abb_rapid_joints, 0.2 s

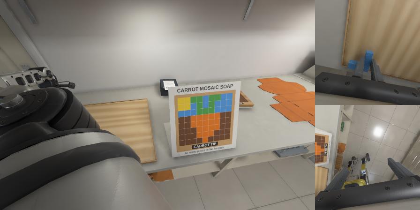R joints -17 136 40 104 -45 91 -142, 366 -255 394, 0 0 -100, 0 -100 0, 110. L joints 97 123 -113 61 -85 73 -93, 15 737 59, 0 0 -100, -50 -87 0, 18. Torso joints 480. Base. Head 49 42. Camera 95 63 499, 49 56 -67, 75 -66 0
T_ROB_R: MoveAbsJ [-17.3,135.6,39.9,104.2,-44.7,91.5,-142.0], vmax, fine, tool0;
T_ROB_R: g_MoveTo 110.0;
T_ROB_L: MoveAbsJ [96.8,123.1,-112.6,60.5,-84.8,73.2,-92.6], vmax, fine, tool0;
T_ROB_L: g_MoveTo 17.9;
Set_torso [479.6];
Set_base [0.0,0.0,0.0];
Set_head [48.7,42.1];

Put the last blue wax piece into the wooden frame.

T_ROB_R: MoveAbsJ [-17.4,135.8,39.9,103.9,-44.6,91.6,-142.1], vmax, fine, tool0;
T_ROB_L: MoveAbsJ [91.7,124.8,-104.2,71.7,-86.9,77.3,-71.8], vmax, fine, tool0;
T_ROB_L: g_MoveTo 0.1;
Set_torso [478.6];
Set_base [0.3,-0.1,0.0];
Set_head [48.6,42.1];
